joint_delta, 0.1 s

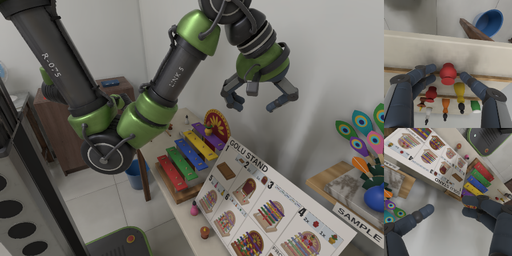R joints 28 9 138 2 -103 -152, 461 -369 471, 25 23 -94, -67 74 0, 46, tips 0 -32 129, 12 31 130, -12 31 130. L joints 38 -9 76 -39 -33 -93, 377 461 25, 34 0 -94, 0 100 0, 45, tips 0 32 145, 12 -30 147, -12 -31 147. Torso joints 817. Base. Camera 144 -664 666, 41 76 -51, 88 -48 -1

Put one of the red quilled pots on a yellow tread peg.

R500500500500500500501t500500500i500500500m500500500 L500500500500500500493t500495500i500505500m500505500 B500500500
